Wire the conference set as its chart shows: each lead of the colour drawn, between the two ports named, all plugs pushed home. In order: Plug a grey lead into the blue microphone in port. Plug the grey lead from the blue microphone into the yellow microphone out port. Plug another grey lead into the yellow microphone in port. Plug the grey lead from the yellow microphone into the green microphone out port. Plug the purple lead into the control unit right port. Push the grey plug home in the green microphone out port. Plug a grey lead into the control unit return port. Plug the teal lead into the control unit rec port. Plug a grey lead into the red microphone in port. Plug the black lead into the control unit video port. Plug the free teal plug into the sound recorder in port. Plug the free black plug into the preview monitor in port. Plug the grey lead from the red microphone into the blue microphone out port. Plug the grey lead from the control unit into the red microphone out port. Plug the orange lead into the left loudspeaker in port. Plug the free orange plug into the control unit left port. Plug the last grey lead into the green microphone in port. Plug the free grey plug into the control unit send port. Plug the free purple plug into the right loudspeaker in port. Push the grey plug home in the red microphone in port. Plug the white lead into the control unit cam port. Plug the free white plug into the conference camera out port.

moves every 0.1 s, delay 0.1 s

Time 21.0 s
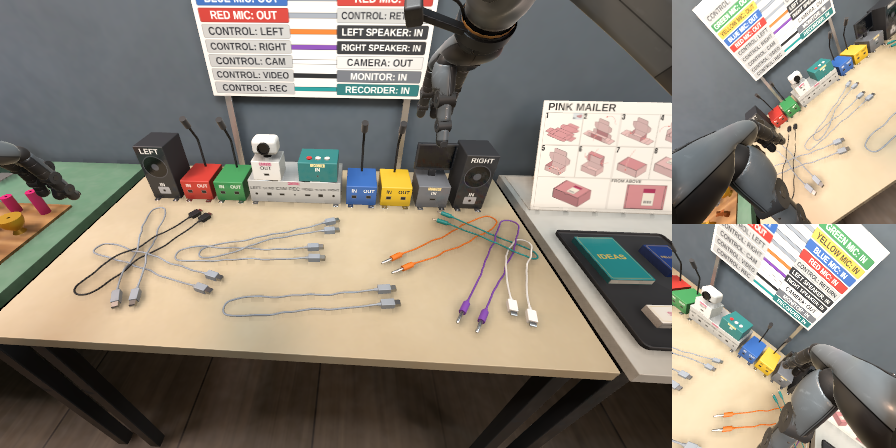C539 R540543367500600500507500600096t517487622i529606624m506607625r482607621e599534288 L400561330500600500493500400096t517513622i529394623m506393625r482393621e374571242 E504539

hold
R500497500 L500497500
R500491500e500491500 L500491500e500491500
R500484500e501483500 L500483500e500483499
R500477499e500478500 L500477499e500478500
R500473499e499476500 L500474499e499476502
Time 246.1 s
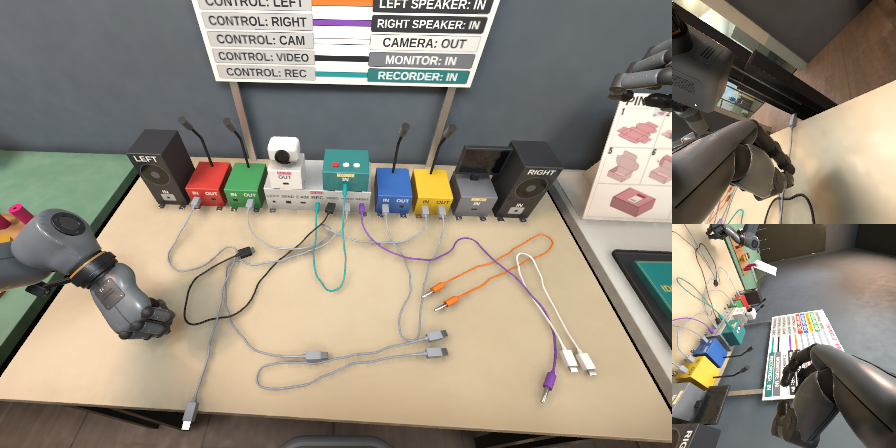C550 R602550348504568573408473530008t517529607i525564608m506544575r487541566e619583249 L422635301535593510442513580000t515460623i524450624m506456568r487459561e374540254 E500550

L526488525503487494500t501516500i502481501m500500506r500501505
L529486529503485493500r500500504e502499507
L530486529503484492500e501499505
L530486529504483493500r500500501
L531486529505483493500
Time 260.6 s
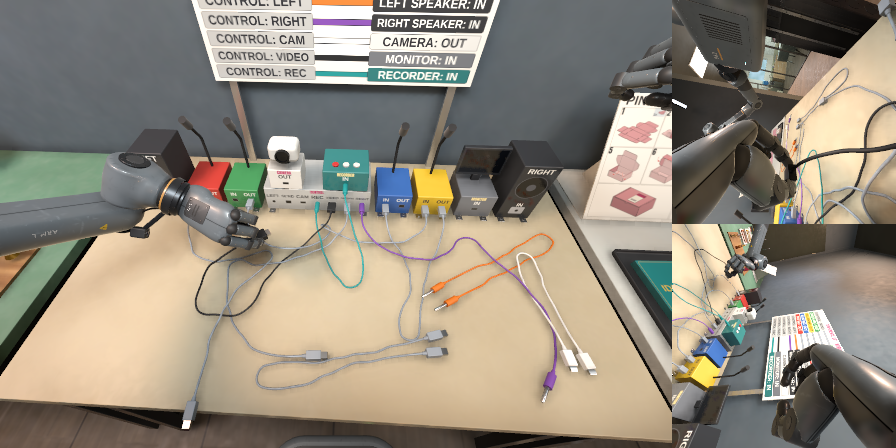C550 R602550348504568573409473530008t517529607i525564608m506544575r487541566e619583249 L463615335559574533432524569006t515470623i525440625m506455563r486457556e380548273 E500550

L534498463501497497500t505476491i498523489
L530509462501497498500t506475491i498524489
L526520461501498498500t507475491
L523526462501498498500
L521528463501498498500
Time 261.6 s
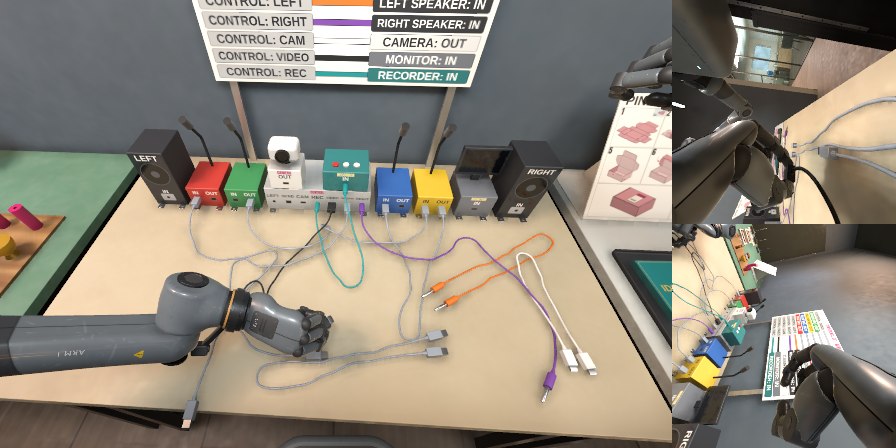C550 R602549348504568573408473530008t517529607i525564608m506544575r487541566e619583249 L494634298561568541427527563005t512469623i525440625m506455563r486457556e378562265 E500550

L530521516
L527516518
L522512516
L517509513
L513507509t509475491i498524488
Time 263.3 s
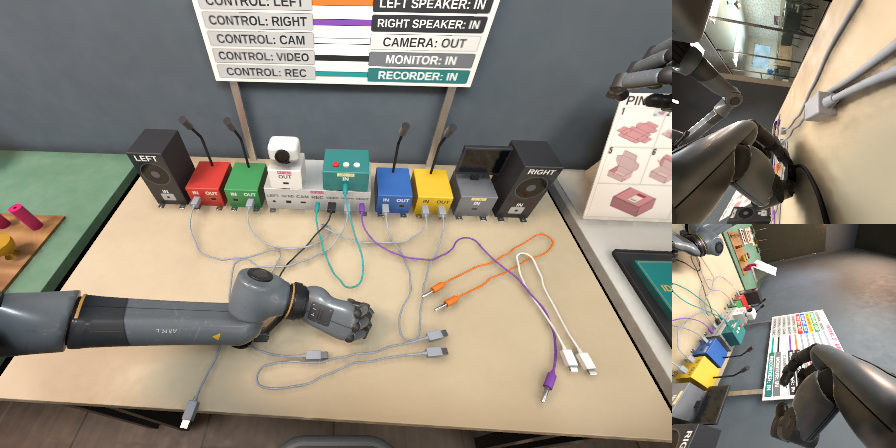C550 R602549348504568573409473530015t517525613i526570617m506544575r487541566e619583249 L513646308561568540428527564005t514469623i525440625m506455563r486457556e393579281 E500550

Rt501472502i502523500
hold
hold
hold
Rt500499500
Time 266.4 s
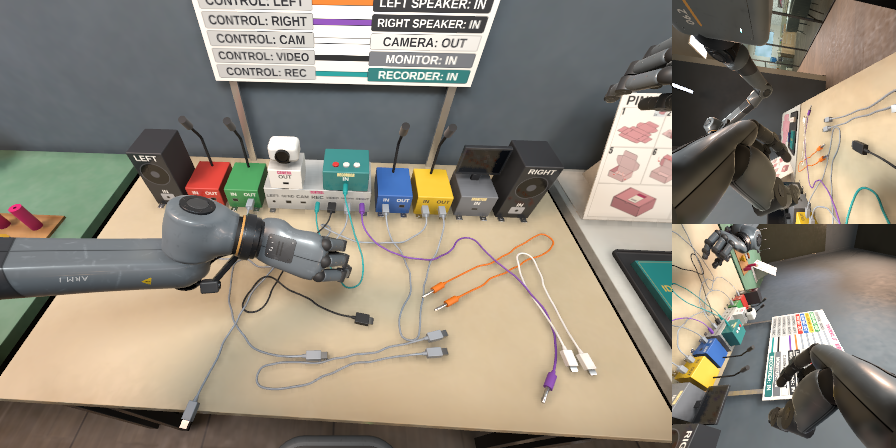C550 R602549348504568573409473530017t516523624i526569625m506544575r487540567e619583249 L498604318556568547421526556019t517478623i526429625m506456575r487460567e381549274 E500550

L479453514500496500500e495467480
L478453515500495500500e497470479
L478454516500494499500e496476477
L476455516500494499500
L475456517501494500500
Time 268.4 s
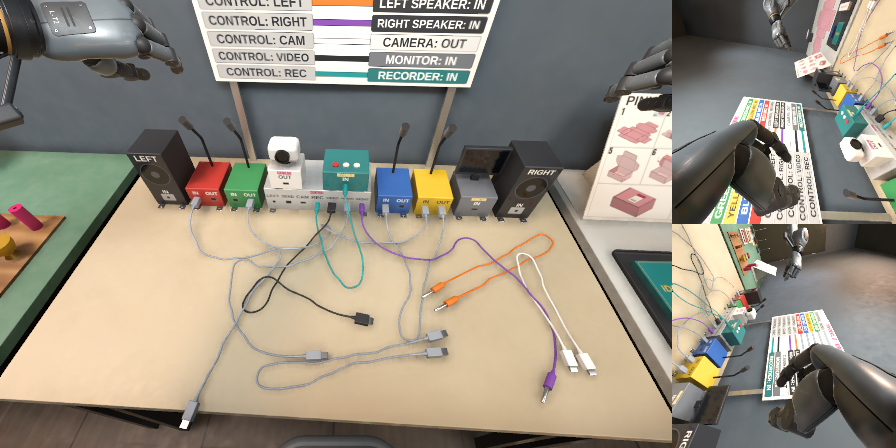C550 R602550348504568573408473530017t516523624i526569625m506544575r487540567e619583249 L435550364506568573405527482019t517478623i526429625m506456575r487460567e376525246 E500550

hold
hold
R499501501501500500500
R495502503502499501500
R491505507503498502500e498505499
R486508511505498502500e498506498
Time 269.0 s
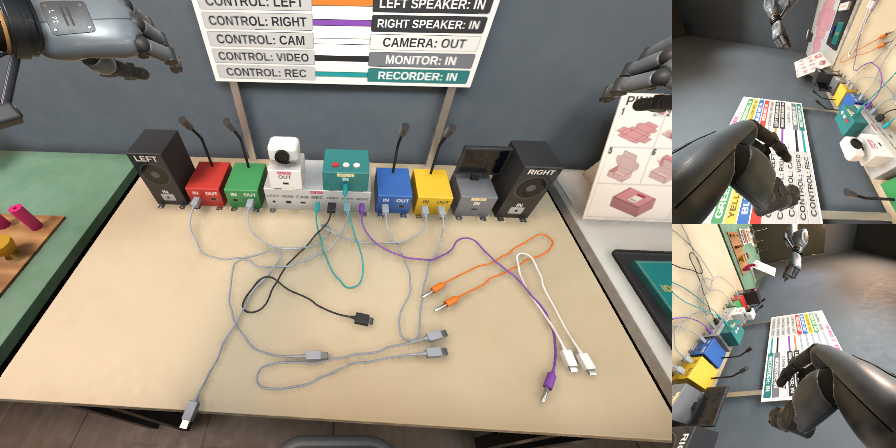C550 R600550349503567574409472529017t516523624i526569625m506544575r487540567e618584249 L435549364506568573405527482019t517478623i526429625m506456575r487460567e376525246 E500550

R481510514506497503500e496509498 L500500500
R477511515508497505500e494511498
R472513516510497506500e492514496
R469516517510497507500e490516496 L500500500500499500500
R466517517511498509500e489517495
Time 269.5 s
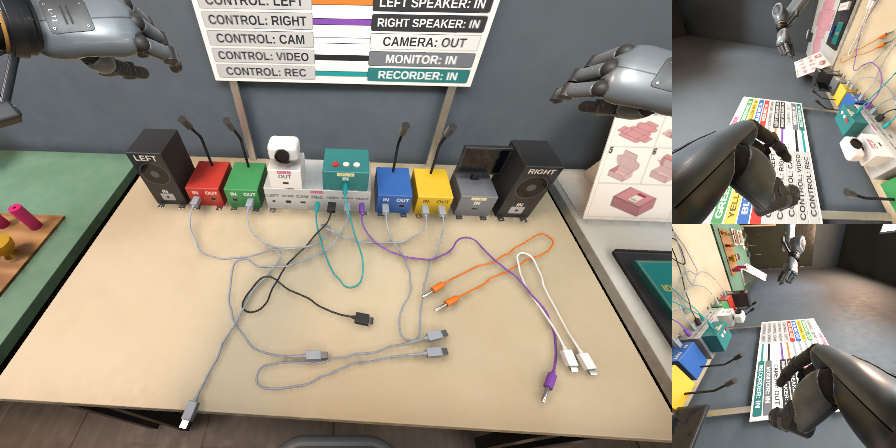C550 R588556358494556583410461520017t516523624i526569625m506544575r487540567e616589247 L435549364505568573405527482019t517478623i526429625m506456575r487460567e376525246 E500550

R464517516511500511500e488519493
R463518514511502513500e486521492
R463519512511504514500e483521491
R465521509509507515500e482522489
R467523506506510516500e480522488
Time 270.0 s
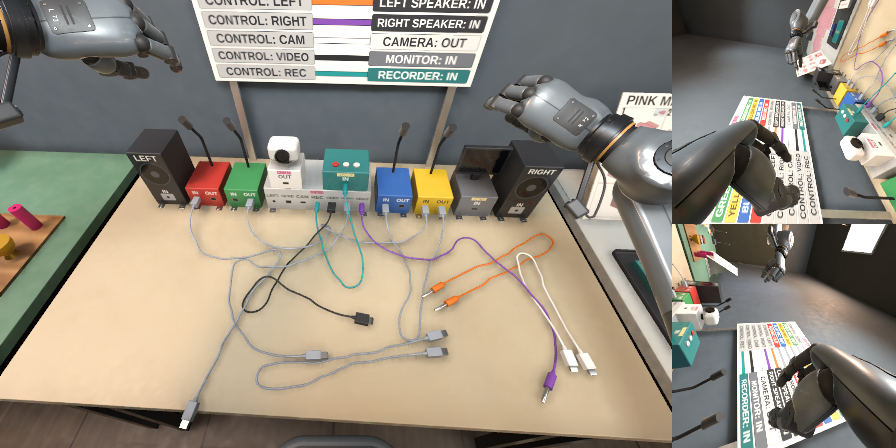C550 R568566367487537592422438513017t516523624i526569625m506544575r487540567e609599244 L435549364505568573405527481019t517478623i526429625m506456575r487460567e376525246 E500550

R470526503503512516500e479521488
R473529500500514516500e477520487
R475535496496516515500e476520485
R476539492492517514500e475519485
R477544487488517512500e475517484
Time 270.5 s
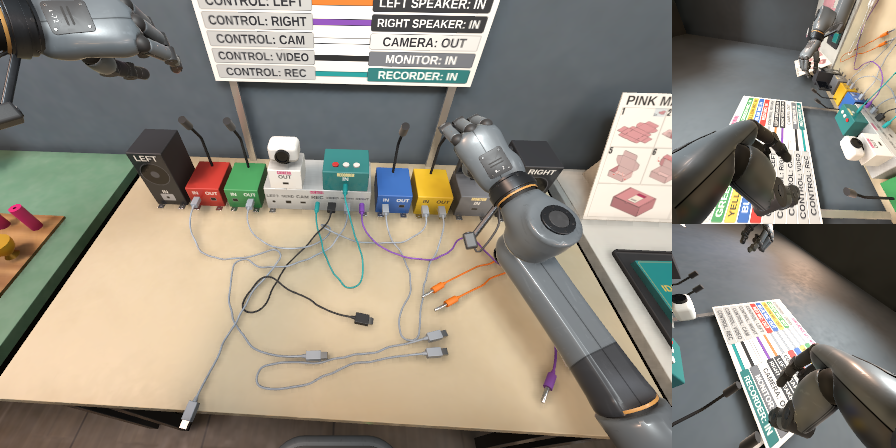C550 R553583367501536593449420532017t516523624i526569625m506544575r487540567e598609237 L435549364505568573405527481019t517478623i526429625m506456575r487460567e376525246 E500550

R477546481485517510500e476514484
R475549476481515509500e476512484
R474549470478513507500e477510485
R472547465476510505500e478508486
R470544460475508503500
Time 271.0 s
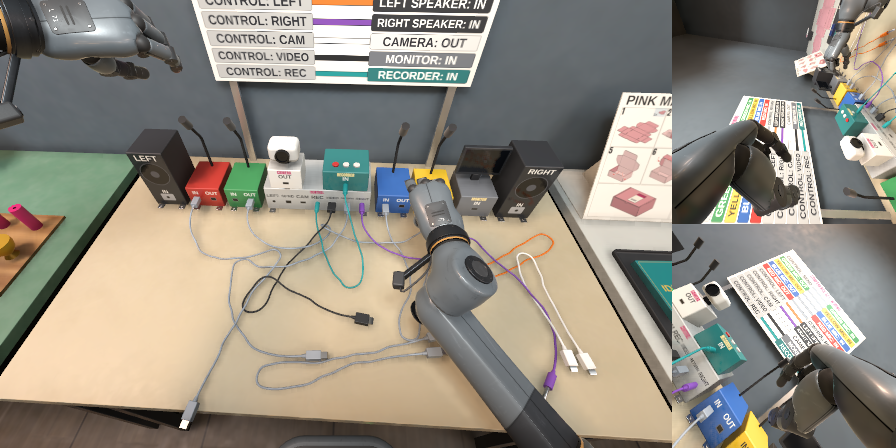C550 R539610353516566573475431568017t516523624i526569625m506544575r487540567e584617228 L435549364505568573405527481019t517478623i526429625m506456575r487460567e376525246 E500550

R469540457475505502500
R471533457476503501500
R473527457477501500500
R475522458479499500500
R477516462482497499500e488502494
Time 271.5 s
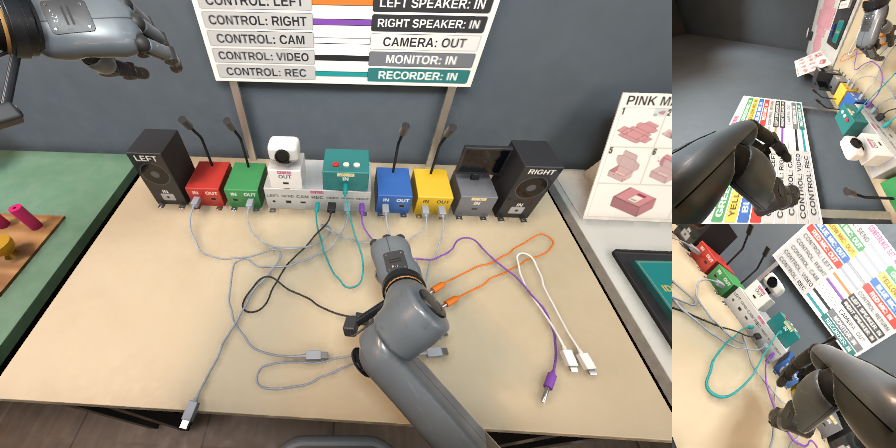C550 R523631328518591536481467593017t516523624i526569625m506544575r487540567e572620221 L435549364505568573405527481019t517478623i526429625m506456575r487460567e376525246 E500550

R481512467484497499500e491501497
R486508474487497500500
R489505480490498500500
R493503486494499500500
R497501494497499500500
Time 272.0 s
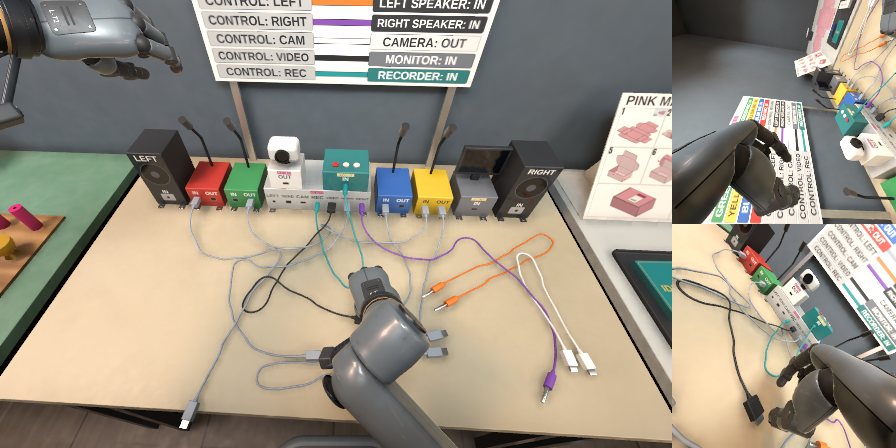C550 R514636311518597514476490597017t516523624i526569625m506544575r487540567e567621218 L435549364505568573405527481019t517478623i526429625m506456575r487460567e376525246 E500550

hold
R500500500
hold
hold
R501491500
R501480500
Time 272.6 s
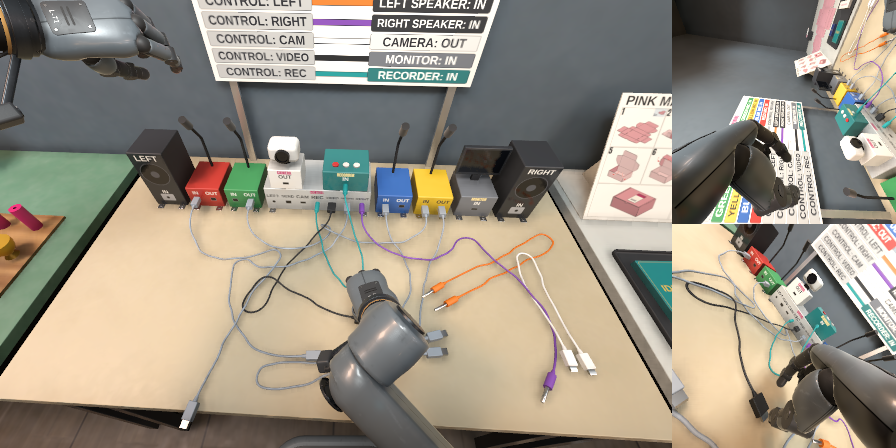C550 R513636310518598513475492597017t516523624i526569625m506544575r487540567e566621217 L435549364505568573405527481019t517478623i526429625m506456575r487460567e376525246 E500550

R500471500e494504516
R499467501e499505528
R500468500e498504529
R500473500e497502525
R500484500e498501516
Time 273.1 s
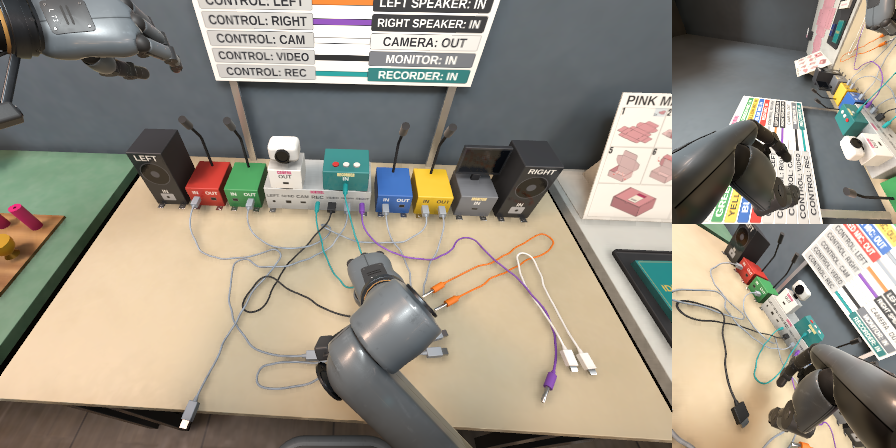C550 R514621310518597513475492596017t516523624i526569625m506544575r487540567e565622227 L435549364505568573405527481019t517478623i526429625m506456575r487460567e376525246 E500550

Re499500507
hold
R500500500
hold
R500502500499502501500
R499506499498506504500e500499499
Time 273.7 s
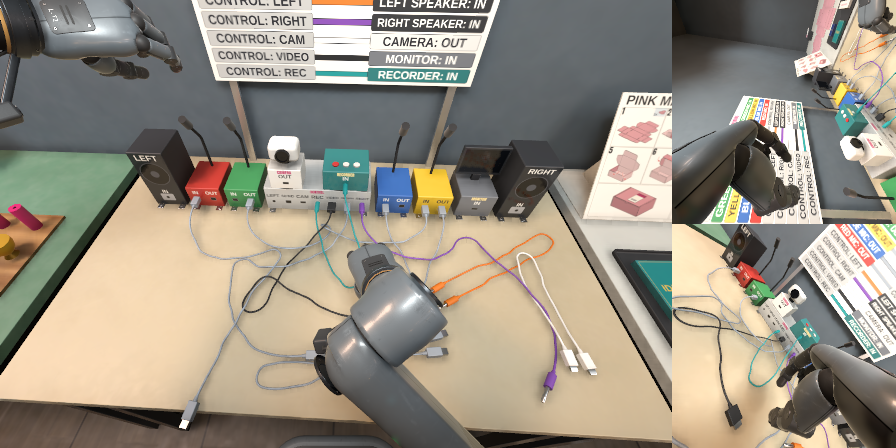C550 R513617310518597513475492596017t516523624i526569625m506544575r487540567e564623231 L435549364505568573405527481019t517478623i526429625m506456575r487460567e376525246 E500550

R498511499497512507500e502499498
R497515499497518510500e501500497
R497519499496522513500e500500496
R497522500496525514500e501500496
R498523500497527514500e501499496
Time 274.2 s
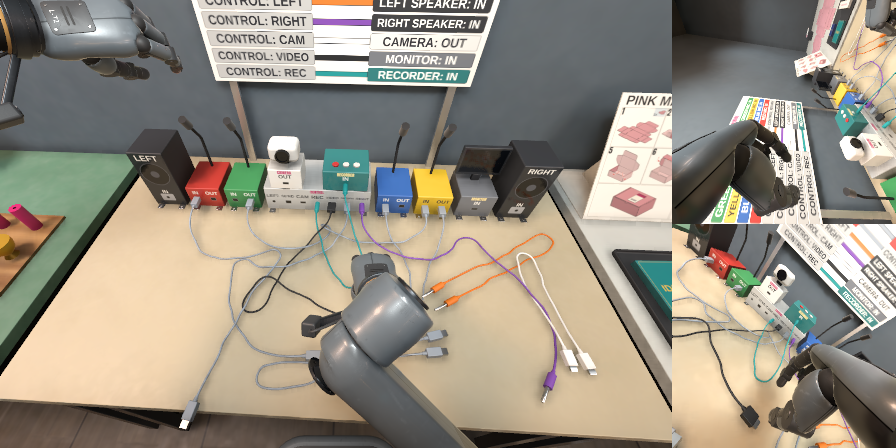C550 R512624310505600504502496600017t516523624i526569625m506544575r487540567e564623229 L435549364505568573405527481019t517478623i526429625m506456575r487460567e376525246 E500550

R499522499498527513500e500500495
R500519499498525511500e500500496
R500515500499521509500e500499497
R501512500500515506500e500499498
R501507500500508503500e500500499
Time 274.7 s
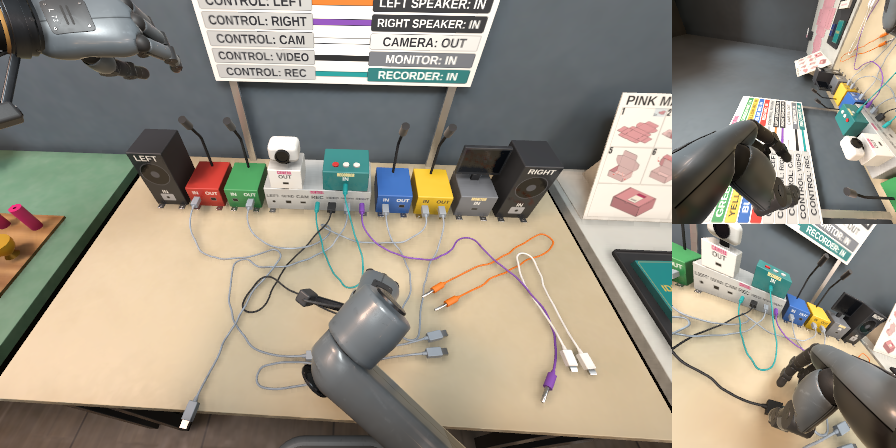C550 R511635309484599503548505588017t516523624i526569625m506544575r487540567e564622227 L435549364505568573405527481019t517478623i526429625m506456575r487460567e376525246 E500550

hold
hold
R500500500500500500500
R502506500
R505513500
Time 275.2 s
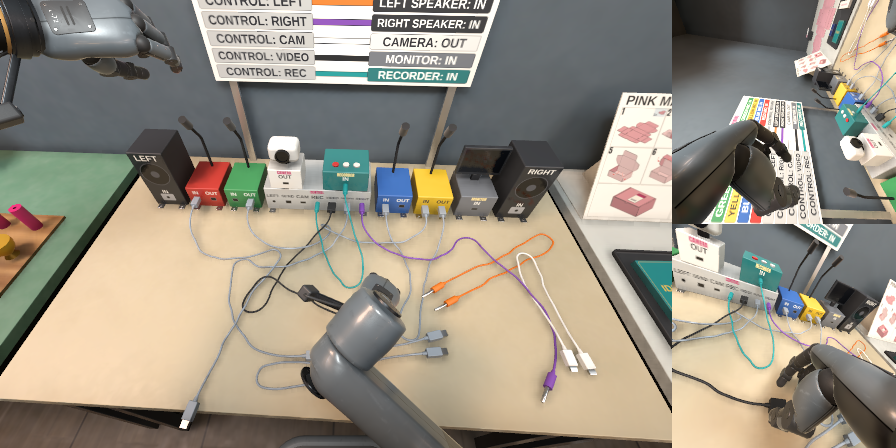C550 R511637310482598504554507584017t516523624i526569625m506544575r487540567e564622227 L435549364505568573405527481019t517478623i526429625m506456575r487460567e376525246 E500550

R506515499
R504515499
R502513500
R501511500
R500508500
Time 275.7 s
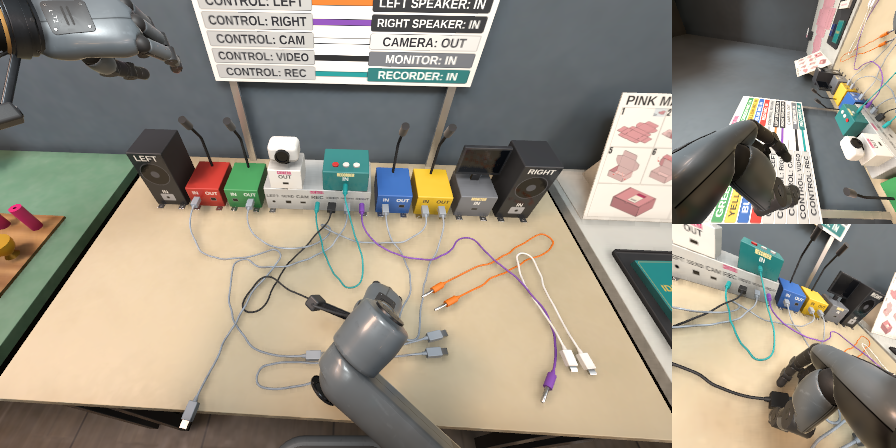C550 R513645309482598504554507584017t516523624i526569625m506544575r487540567e568622224 L435549364505568573405527481019t517478623i526429625m506456575r487460567e376525246 E500550

R500506499
hold
Rt501508500i500497501
hold
Ri499496500
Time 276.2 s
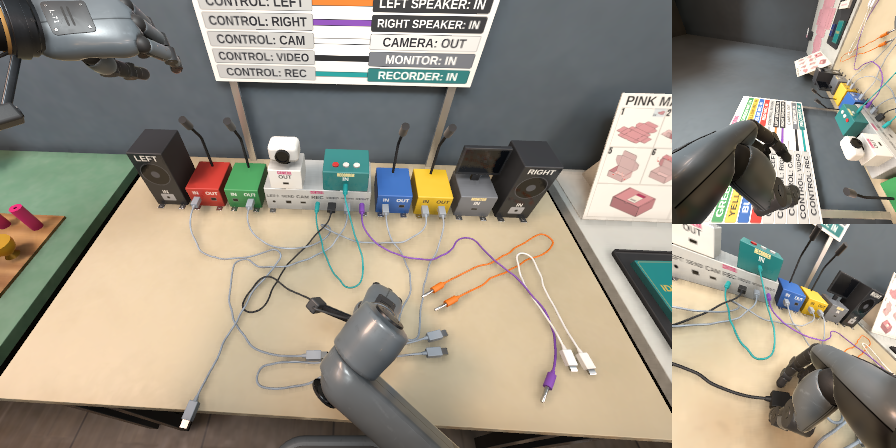C550 R513645310482598505554506584013t517527624i525568625m506544575r487540567e568621223 L435549364505568573405527481019t517478623i526429625m506456575r487460567e376525246 E500550

Rt500506500i500493500
Rt499505500
Rt499505499i499493499
R499507498498500500500t501509497i499489496m500500499r500500499
Rt502518493i498480492m500500497r500500497
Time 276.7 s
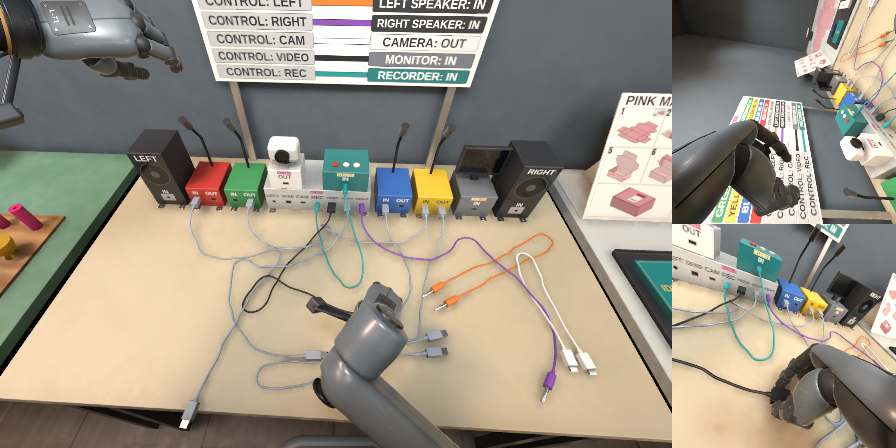C550 R513645310482598506555505584005t516533624i525566626m506544575r487540567e568621223 L435549364505568573405527481019t517478623i526429625m506456575r487460567e376525246 E500550

R499506498t504525490i498472488
Ri498474489m500500497r500500497 L500500500
Rm500500497r500500497
Rt507523491m500500497r500500497
Rm500500497r500500497
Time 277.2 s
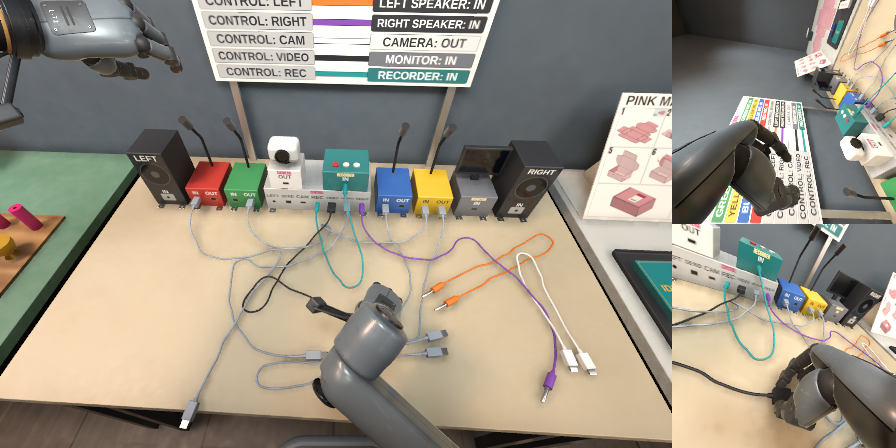C550 R513645310482598505555506583002t514535623i525564625m506544570r487540562e568621223 L435549364505568573405527481019t517478623i526429625m506456575r487460567e376525246 E500550

hold
Rm500500497r500500497
R499499498
R499488498498499500500t508523490m500500497r500501498
R501474501499497500500t508521492i498477491m500500497e499502510
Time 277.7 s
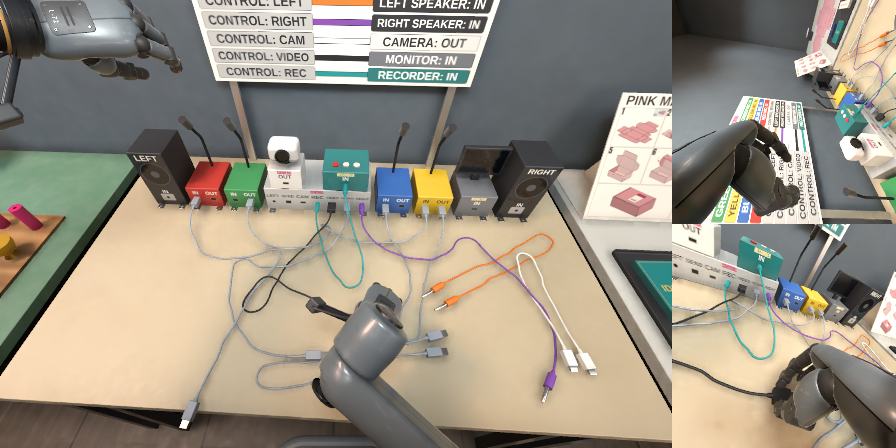C550 R513645309482598504554506584003t514535623i525564625m506544566r487540558e568621223 L435549364505568573405527481019t517478623i526429625m506456575r487460567e376525246 E500550

R503464505500493500500t507513496i499484495r500501499
R506466509500489500500t506510497i499487496m500501498r500501499
R509474513500485500500r500501499
R510483516500482500500t503511497r500501499
R511488517500482500500i499487496
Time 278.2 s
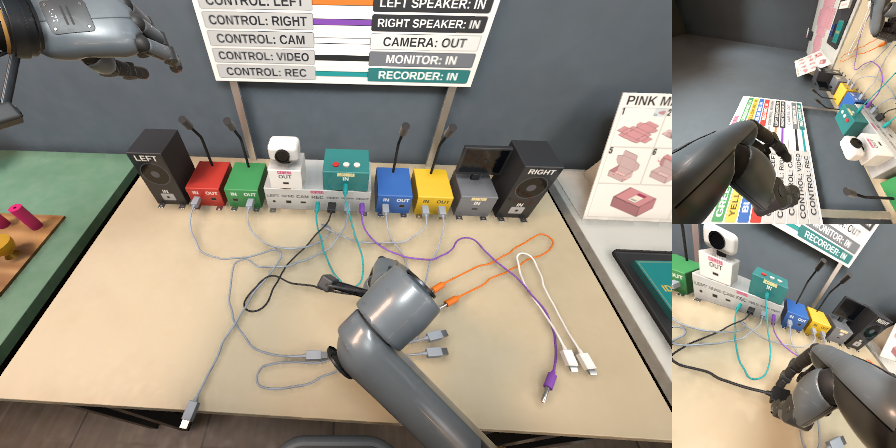C550 R516629314481598500537507593005t518533623i525565625m506545563r487542557e569622230 L435549364505568573405527481019t517478623i526429625m506456575r487460567e376525246 E500550

R512492518500481500500
R512496518501481500500t502515495i499485495
R511499518501482500500t502517494i498483494
R511503518501482500500t503520493i498480493
R511507519500482500500t504521492i498478491
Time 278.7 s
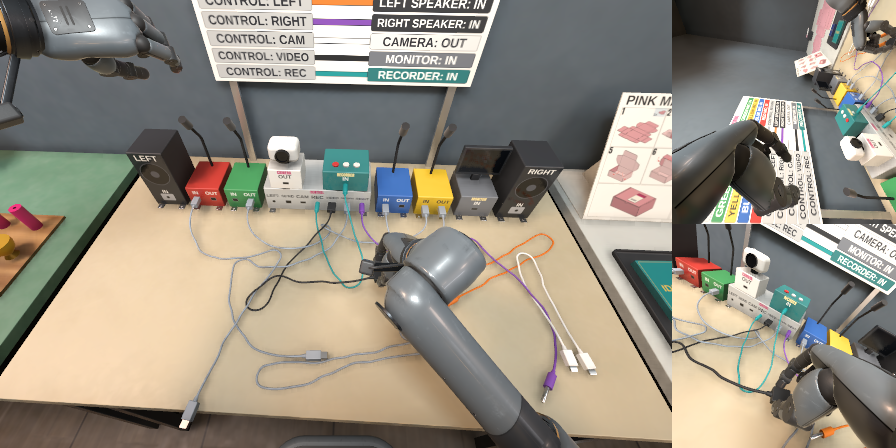C550 R522626323483598494502507600004t517534623i525564625m506545563r486542556e578620237 L435549364505568573405527481019t517478623i526429625m506456575r487460567e376525246 E500550

R512510519500482500500t505524491i498475490
R512513519501481500500t505525490i498475489
R512517519501481500500
R512521518500483500500
R510525516500486500500
